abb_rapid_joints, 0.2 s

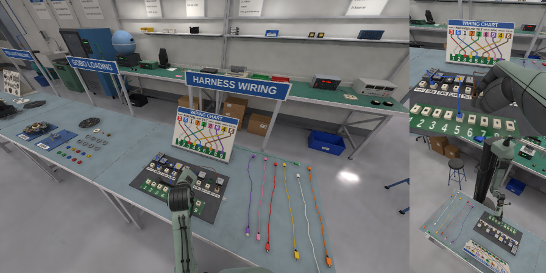R joints 40 0 136 -5 -87 50, 471 -297 939, 54 6 -84, 16 -99 3, 0, tips 19 45 149, 22 70 151, 8 54 76, -13 52 67. Torso joints 593. Base. Head -49 39. Camera 87 -64 1584, 52 -58 -63, -75 -66 0
MoveAbsJ [39.6,-0.3,136.2,-4.9,-86.7,49.9], vmax, fine, tool0;
g_MoveTo 0.0;
Set_thumb [19.1,45.0,148.6];
Set_index [22.2,70.1,150.7];
Set_middle [8.0,54.2,75.9];
Set_ring [-13.4,51.9,67.4];
Set_torso [592.7];
Set_base [0.0,0.0,0.0];
Set_head [-48.5,38.9];

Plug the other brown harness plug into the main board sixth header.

MoveAbsJ [39.9,-2.3,133.7,-4.6,-83.3,50.1], vmax, fine, tool0;
Set_thumb [20.8,61.6,142.9];
Set_index [24.4,53.9,145.1];
Set_middle [8.0,54.2,75.8];
Set_ring [-13.4,52.0,67.4];
Set_head [-48.6,38.9];
